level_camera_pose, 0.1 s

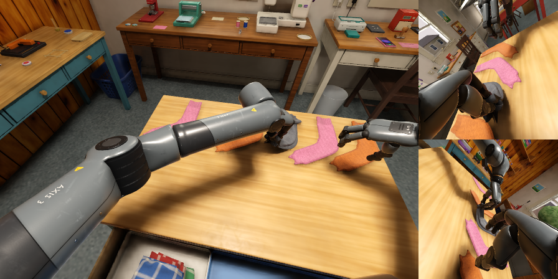R 428 442 351, -4 97 25, -81 -18 57, 66, tips 17 6 123, 27 88 125, 6 88 125, -13 41 67. L 230 499 450, 4 100 8, -92 6 -38, 0, tips 16 -35 124, 24 -50 125, 6 -50 124, -14 -42 56. Base. Head -7 49. Camera 678, 0 75 66, 100 0 0
R607611338496597525419482557066t500500500i500500500m500500500r500500500 L557625363504600508408506462000t500500500i500500500m500500500r500500500 B500500500 E500500

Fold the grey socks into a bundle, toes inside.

L557624362504600507408506460000t504472489i499514494m500511494r500500501
